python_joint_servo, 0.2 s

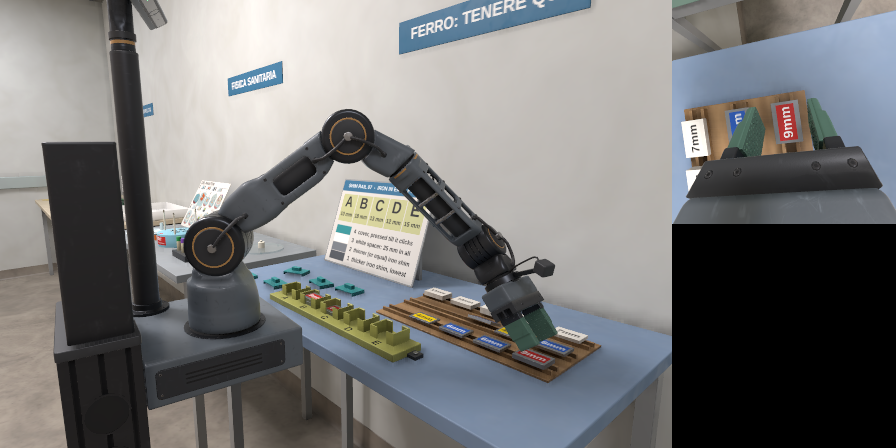R joints 31 45 91 -63 35 -76, 510 -379 57, 7 -64 -77, -99 -11 0, 54. Torso joints 524. Base. Camera -182 -823 395, 52 84 -17, 85 -53 -2
arm.servo_j([0.536, 0.790, 1.580, -1.101, 0.610, -1.330])
arm.gripper.move(0.054)
torso.move(0.524)
base.move(0.000, 0.000, 0.000)

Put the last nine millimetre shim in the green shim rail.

arm.servo_j([0.535, 0.799, 1.576, -1.107, 0.607, -1.322])
